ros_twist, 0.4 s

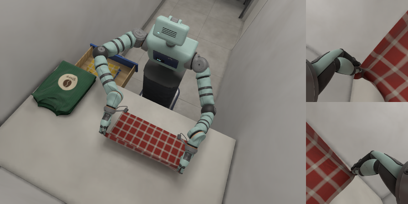R 773 -97 980, 53 3 -85, 85 5 53, 0, tips 12 38 104, 18 42 105, 4 37 104. L 774 346 981, 51 8 -86, -86 4 -51, 0, tips 12 -37 104, 19 -40 105, 3 -40 105. Base. Camera 937 171 1898, -44 -11 -89, -42 90 10

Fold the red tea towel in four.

right_twist: {linear: {x: -0.110, y: 0.000, z: -0.044}, angular: {x: 0.00, y: 0.06, z: -0.01}}
right_gripper: {position: 0.000}
right_thumb: {thumb_x: 0.000, thumb_y: 0.000, thumb_z: 0.000}
right_index: {index_x: 0.000, index_y: 0.000, index_z: 0.000}
right_middle: {middle_x: 0.000, middle_y: 0.000, middle_z: 0.000}
left_twist: {linear: {x: -0.105, y: 0.000, z: -0.044}, angular: {x: 0.00, y: 0.02, z: 0.00}}
left_gripper: {position: 0.001}
left_thumb: {thumb_x: 0.000, thumb_y: 0.000, thumb_z: 0.000}
left_index: {index_x: 0.000, index_y: 0.000, index_z: 0.000}
left_middle: {middle_x: 0.000, middle_y: 0.000, middle_z: 0.000}
cmd_vel: {linear: {x: 0.000, y: 0.000}, angular: {z: 0.000}}
